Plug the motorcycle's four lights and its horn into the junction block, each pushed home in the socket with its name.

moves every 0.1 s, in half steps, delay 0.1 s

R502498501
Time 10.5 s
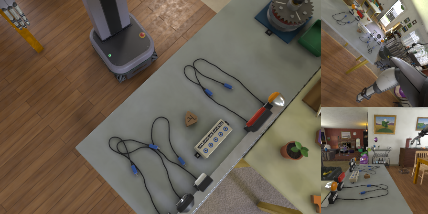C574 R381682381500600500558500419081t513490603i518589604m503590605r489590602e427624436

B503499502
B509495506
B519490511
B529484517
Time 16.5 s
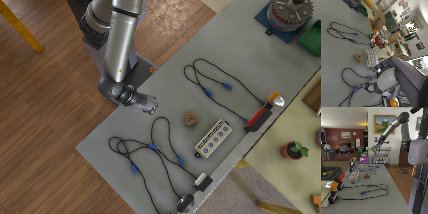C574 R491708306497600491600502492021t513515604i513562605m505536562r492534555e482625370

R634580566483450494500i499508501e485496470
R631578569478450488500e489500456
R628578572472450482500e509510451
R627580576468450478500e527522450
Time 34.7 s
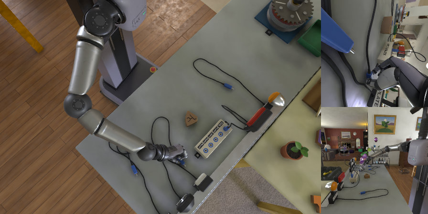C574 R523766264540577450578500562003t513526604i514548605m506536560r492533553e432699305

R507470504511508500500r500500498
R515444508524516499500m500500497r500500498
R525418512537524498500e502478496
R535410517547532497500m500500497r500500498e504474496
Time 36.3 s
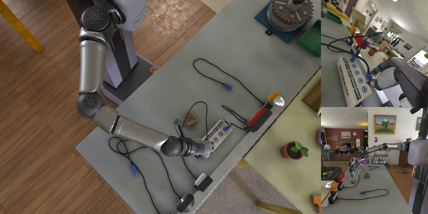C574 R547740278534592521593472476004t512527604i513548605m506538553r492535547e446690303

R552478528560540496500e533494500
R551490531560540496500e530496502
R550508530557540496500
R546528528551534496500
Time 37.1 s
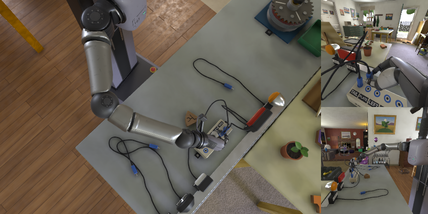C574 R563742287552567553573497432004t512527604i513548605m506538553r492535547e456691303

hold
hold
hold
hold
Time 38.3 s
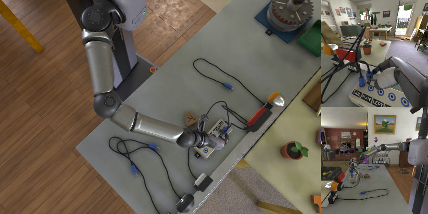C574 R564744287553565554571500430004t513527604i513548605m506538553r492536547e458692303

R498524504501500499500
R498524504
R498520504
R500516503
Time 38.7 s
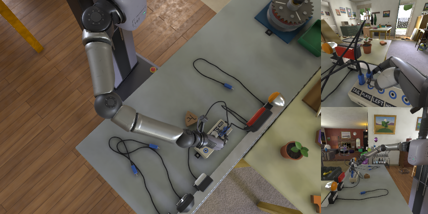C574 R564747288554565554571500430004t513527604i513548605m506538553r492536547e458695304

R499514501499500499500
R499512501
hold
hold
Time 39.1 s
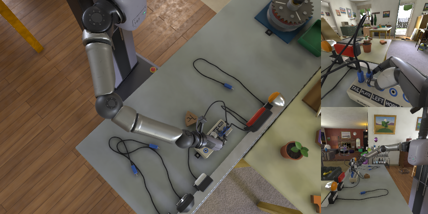C574 R564750288554564554571499430004t513527604i513548605m506538553r492536547e458697304

R500504503
hold
hold
R501508504497500500500t502520492i504481491
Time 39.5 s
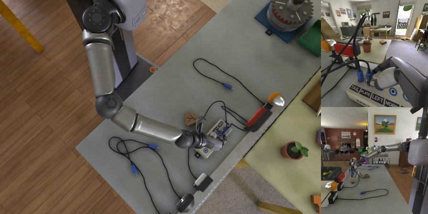C574 R564750287554564554571499430004t514527604i513548605m506538553r492536547e458698304

R498516504t502524490i505477489
R500526506497500497500t502525489i505476488
R498532504
R498534504
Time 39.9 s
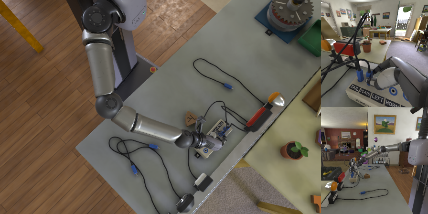C574 R564751287555564553571497429003t515527604i513548605m506538553r492536547e458699304

R498536504
Rt498523490i505475488
hold
hold
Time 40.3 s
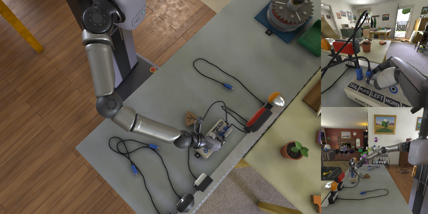C574 R564753287557563553571496429002t517528604i514548605m506538553r492536547e458702305

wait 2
R501512504
R501500504
R503494503
R501492501t500523490i505475487
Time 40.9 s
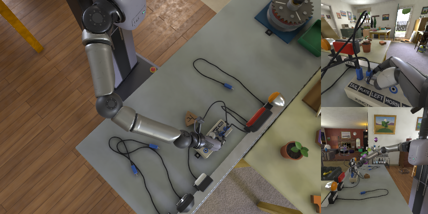C574 R564753287556564553571496429002t517528604i514548606m506538553r492536547e458701305

hold
R500494503499500501500
hold
hold
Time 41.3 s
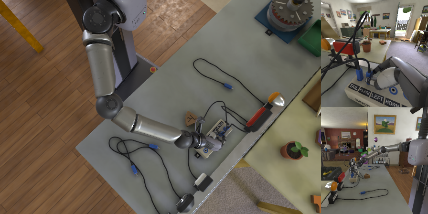C574 R564752287555564553571497430003t515527604i513547605m506538553r492536547e458700304

hold
R500498503t501519493i503481492
Rt500507498i501493498
Rt500499500i499501500
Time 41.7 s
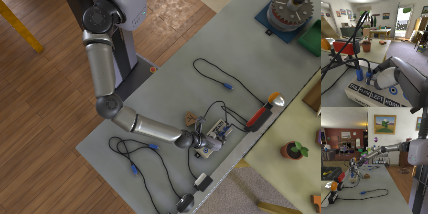C574 R564752287555565553571497429003t515527604i514548606m506538553r492536547e458699304

R497494500t500498500i498502500
R490478493t500497500i499503500
R481454488496496498500t501496500i500504500
R471418492484486498500t499489500i499512500m500499504r500499504
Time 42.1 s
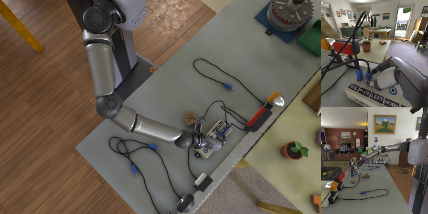C574 R564752287555565553571497430007t515524604i513550606m506538553r492536547e457699304

R463390502469476496500t499492500i500511499
R461372517455464493500t498495500m500499507r500499504
R465372533445456491500r500499504e443454498
R476394550441450493500m500500505r500499504
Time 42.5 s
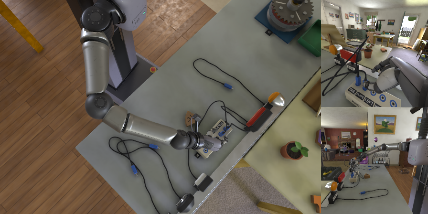C574 R559736286551571549578486439020t514516604i513561605m506536557r492535551e450690303

R490422565439450491500r500499504
R503454579438450493500
R511478591439450491500
R518494598439448491500
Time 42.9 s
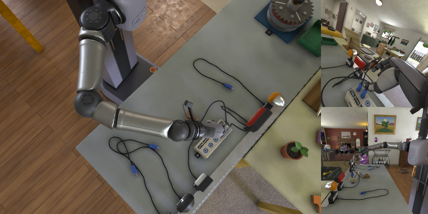C574 R555722295543583535590466471021t513516604i513562605m506536562r492534555e444686303

R520502602438448490500
R520504602438448490500
R520506602438450490500
R524512601438450493500e537490501
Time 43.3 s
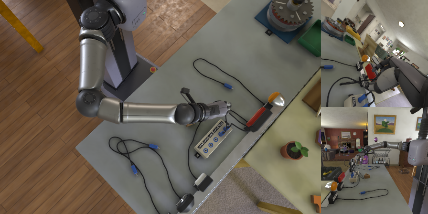C574 R558722310540590516590458512021t513516604i513562605m506536562r492534556e447684303

R531524603438450493500
R542546603438450493500
R554568603439450491500
R565588604439450491500
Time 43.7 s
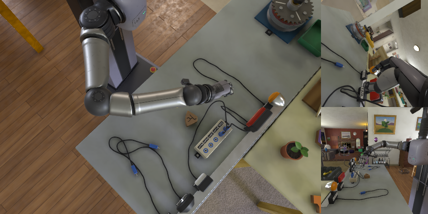C574 R563726326542590495579465550021t513516604i513562605m506536562r492534556e455682303

R572602600442452491500e621514535
R568614590445454491500e615532540
R557618575451460491500
R537606551461468493500
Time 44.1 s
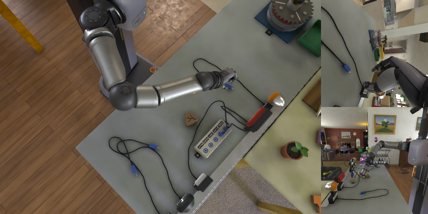C574 R575742341550584479560484579021t513516604i513562605m506536562r492534556e474683308

R518586527472478496500
R505558511483486497500
R500534503
R500518503496496498500
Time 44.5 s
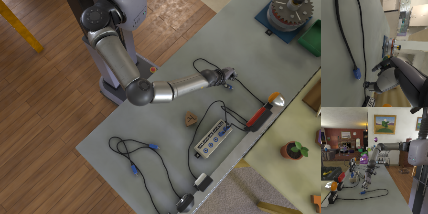C574 R580758347557577472546499589021t513516604i513562605m506536562r492534556e484690313

R499506501
hold
hold
hold
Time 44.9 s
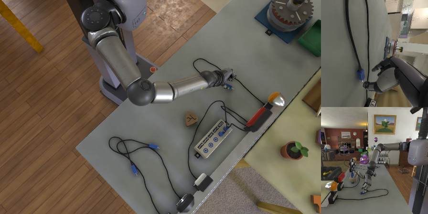C574 R580759347557577471545500589021t513516604i513562605m506536562r492534556e484691313

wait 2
R497510500t500505500i500497500
R494522500500502500500
R494530500i500497500
R494530500t499504500i499496500
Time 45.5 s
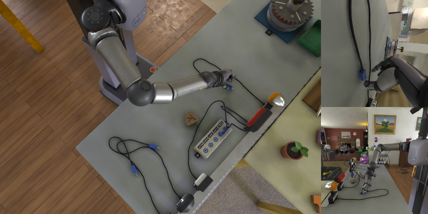C574 R579762347557577471545500589015t513520604i513559605m506536562r492534556e484693313

R496522501t499504500
R497516503i500496500
Rt500504500i500496500
Rt500504500i500496500
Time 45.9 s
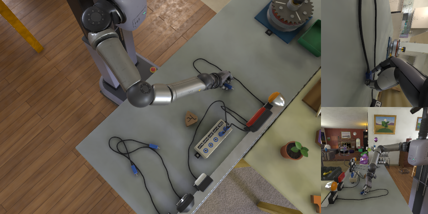C574 R578765347557577471546500589010t513524604i512556605m506536562r492534556e484696313

Rt500504500i500496500
Rt500504500i501496500
Rt500504500i501496500
Rt500501500i500499500
Rt500506498i500495498r500500499
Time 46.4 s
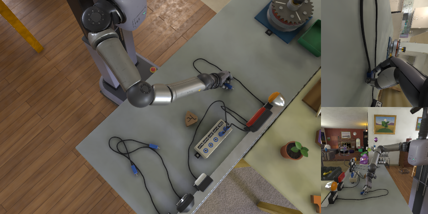C574 R578766347557577471546500589004t513528605i513552606m506536562r492534556e484696313

Rt501511496i501490496m500500498r500500497
R499490499503504500500t501514495i502487495m500500497
R496472496510510502500
R493444490523520503500m500500497r500500498
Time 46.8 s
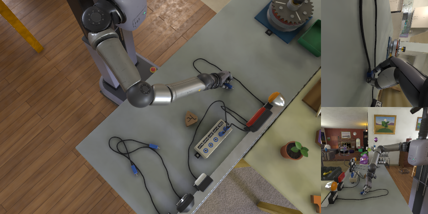C574 R578765346557577471547499588002t513529604i513551605m506537560r492534553e483696313

R489416486535530505500m500500497r500500498
R488392481545538504500r500500498
R485378478552544506500
R484374474555546506500t502513496m500500497r500500498e443478474
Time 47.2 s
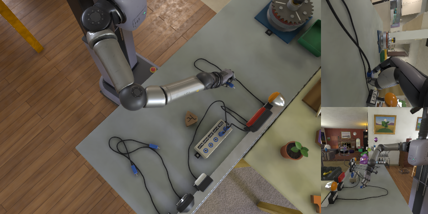C574 R577752344550583478561484577002t513529604i513551605m506537557r492534551e478693310

R482376473555548506500e443478477
R480388464555548506500e443482480
R474404455555548506500m500501498r500501498e442488483
R469424441556548507500
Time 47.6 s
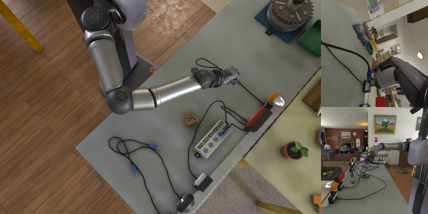C574 R573732339543590493580466550002t513529604i513551605m506537554r492534549e469689306

R464444432556548507500
R460460422556548507500
R460466420556548504500r500501499
R457472417556548504500
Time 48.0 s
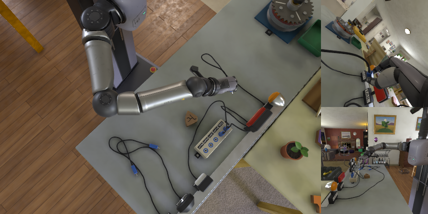C574 R566723326540591513591459509002t513529604i513551605m506538553r492535547e455688303

R459472415555548506500
R462476413556548507500
R467482407556548507500
R476492399555548506500e469510502
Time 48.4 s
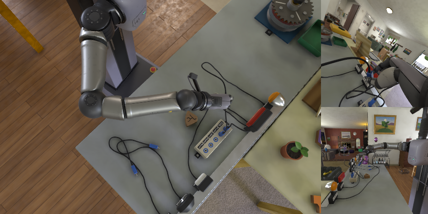C574 R561719314542586529590464475002t513529604i513551605m506538553r492536547e448687302

R485500391555548506500
R492518387555548506500
R496538385555548506500
R499570400549544506500
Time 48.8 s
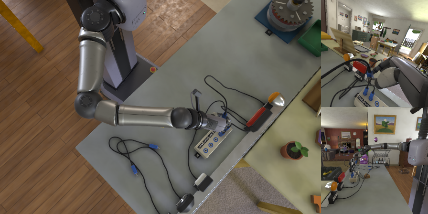C574 R558719296549576542580480443002t513529604i513551605m506538553r492536547e444689303

R498604422541536505500
R497618450528526504500
R497606473518516502500
R498578486510510502500e511540506
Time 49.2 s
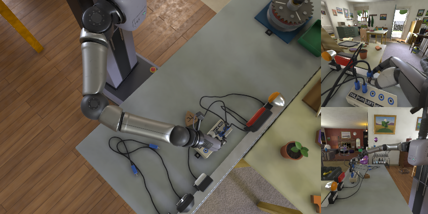C574 R558735284556567549567498426002t513529604i513551605m506538553r492536547e447694303

R499548496
R500526500
R499510501500502500500
R500502503
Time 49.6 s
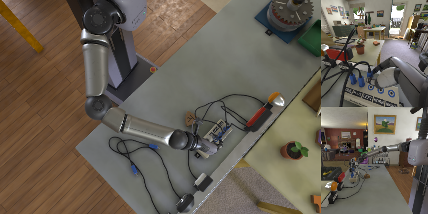C574 R558744282557566549565501424002t513529604i513551605m506538553r492536547e449699304

hold
hold
hold
hold
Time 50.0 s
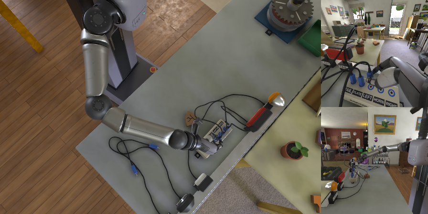C574 R558744282558565549564500423002t513529604i513551605m506538553r492536547e449699304

hold
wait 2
R500508503
R500516503
R501524504499500499500
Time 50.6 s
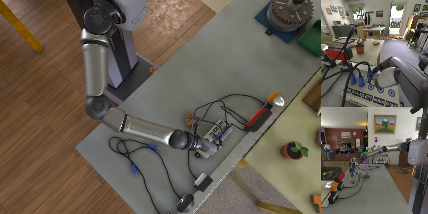C574 R558744282558565549564500423002t513529604i513551605m506538553r492536547e449699304

R501524504
R500522503
R499518501
R499514501499500499500
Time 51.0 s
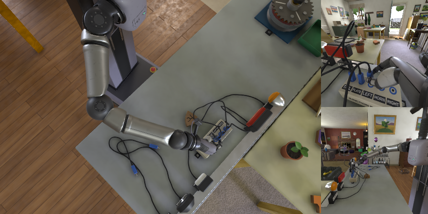C574 R558748282558565548564500423002t513529604i513551605m506538553r492536547e450701304

R500512503
hold
hold
hold
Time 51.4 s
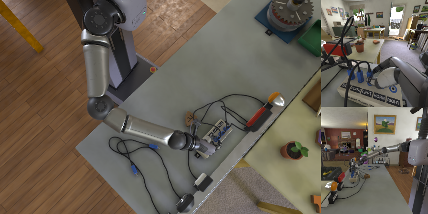C574 R558750282559565548564499423002t514529604i513551605m506538553r492536547e450703304

R500504503500500500500
R500508503t501519492i503481493
R498514504499500499500t502523489i504478490
R498522504
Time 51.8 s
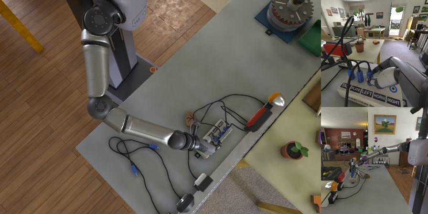C574 R558750282559565548564498423002t514530604i513551605m506538553r492536547e450703304

R498532504497500500500i504477489
R498536504497500500500t500522490i504476489
R500536506
R500534506500498503500
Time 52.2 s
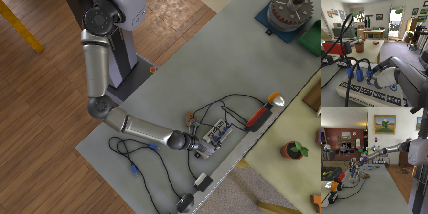C574 R558752282561564547564496423001t517531603i515551605m506538553r492536547e450705305

hold
hold
hold
hold
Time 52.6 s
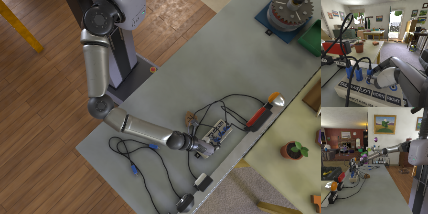C574 R558752282562564546564494423000t518531603i514551605m506538553r492536547e450706305

hold
R498536510t499524488i505474487
R498540513t499525488i505473487
R498542513i505473486
R498544513
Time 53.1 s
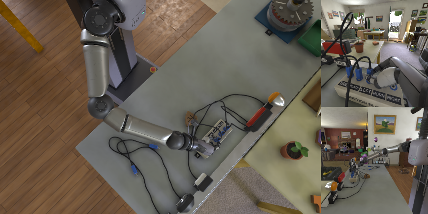C574 R558753282562564546564494423000t519532603i513551605m506538553r492536547e450707305

hold
hold
hold
hold
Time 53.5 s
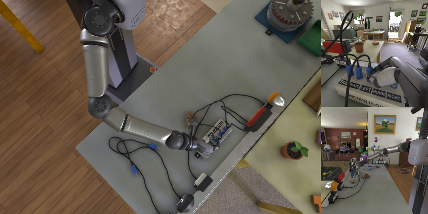C574 R557754282562563546563493423000t522534602i514552605m506538553r492536547e450707306

hold
hold
hold
hold
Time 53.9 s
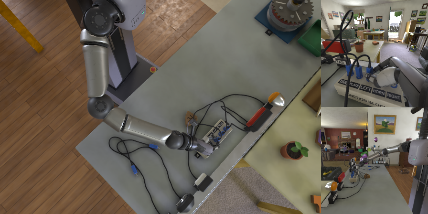C574 R557754282562563546563494423000t522534602i514552605m506538553r492536547e450707306

R501526510
R501516507
R501508504
R501500501
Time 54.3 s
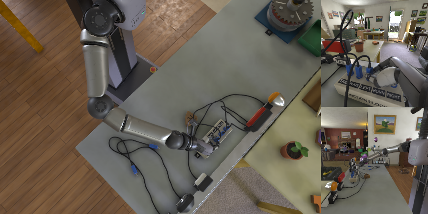C574 R557754282562564546564494423000t522533603i513552605m506538553r492536547e449707305

R501496501
R501496501
R501496501
hold
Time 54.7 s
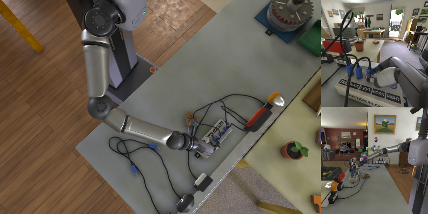C574 R557753282560565547564496424000t520532603i513552605m506538553r492536547e449705305

Rt498525487i505473487
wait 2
Rt499513495i502485495
R501496501t499500500i499500500
R501494501t500499500i500501500
R501490501t500498500i500503500
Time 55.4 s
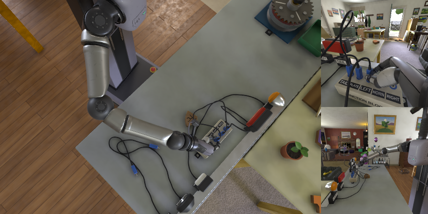C574 R557753282560565547564496424001t519531604i513552605m506538553r492536547e450705305

R506472500t500497500i500504500
R509456497t498494500i500505500m500500502r500499502
R509454497t496493500i500502500m500500505r500499504
R507464499t494494500r500499505
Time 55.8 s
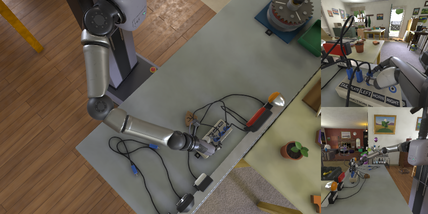C574 R558750282560565547564496424008t519526604i513556605m506538553r492536547e450703304

Rt496497500m499500505r500499505
Rt497499500r500499504
R500496503r500499503
Rm500500502r500500502
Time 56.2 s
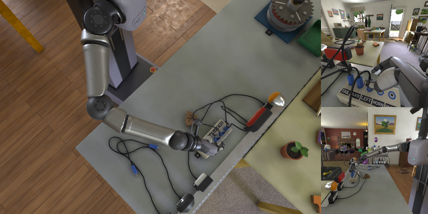C574 R559745281560565547564496424013t514521604i513557605m505537559r492534553e450700304

hold
Rr500500501
Rm500500501
Rm500500501
hold
Rm500500501
R498500504t500504500i500495500
R497500506
R497502506t500504500i500495500
R497502506t500503500i501494500
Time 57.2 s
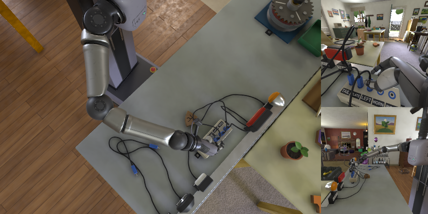C574 R559746281560565547564496424008t513524604i513553606m505537562r492534555e450700304

Rt500503500i501495500
Rt500503500i501494500
R500500503t499503500i500494500
R500504503t499503500i500494499
